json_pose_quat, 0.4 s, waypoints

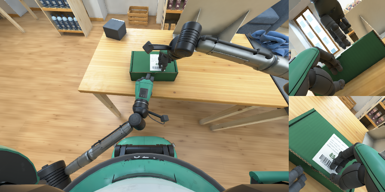R 510 -90 95, -5 0 -100, 99 9 -5, 6, tips 15 36 124, 24 57 126, 6 57 126, -10 40 66, -22 39 59. L 457 -28 40, 75 -13 -64, -63 12 -77, 17, tips 15 -31 124, 24 -63 125, 7 -63 125, -10 -40 66, -21 -39 59. Base. Head 0 50. Camera 174 -1 457, 44 0 -90, 0 -100 0
{"right": {"position": [0.510, -0.090, 0.095], "rotation": [0.017, -0.674, -0.738, 0.017], "gripper": 0.006, "thumb": [0.015, 0.036, 0.124], "index": [0.024, 0.057, 0.126], "middle": [0.006, 0.057, 0.126], "ring": [-0.010, 0.040, 0.066], "little": [-0.022, 0.039, 0.059]}, "left": {"position": [0.457, -0.028, 0.040], "rotation": [0.274, -0.580, 0.696, -0.321], "gripper": 0.017, "thumb": [0.015, -0.031, 0.124], "index": [0.024, -0.063, 0.125], "middle": [0.007, -0.063, 0.125], "ring": [-0.010, -0.040, 0.066], "little": [-0.021, -0.039, 0.059]}, "base": [0.000, 0.000, 0.000], "head": [-0.002, 0.873]}

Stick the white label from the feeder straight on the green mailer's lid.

{"right": {"position": [0.527, -0.168, 0.156], "rotation": [0.018, -0.674, -0.738, 0.019], "gripper": 0.007, "thumb": [0.015, 0.036, 0.125], "index": [0.023, 0.058, 0.125], "middle": [0.006, 0.058, 0.125], "little": [-0.021, 0.039, 0.059]}, "left": {"position": [0.454, 0.094, 0.064], "rotation": [0.274, -0.580, 0.696, -0.322], "ring": [-0.010, -0.041, 0.066]}, "head": [0.001, 0.873]}
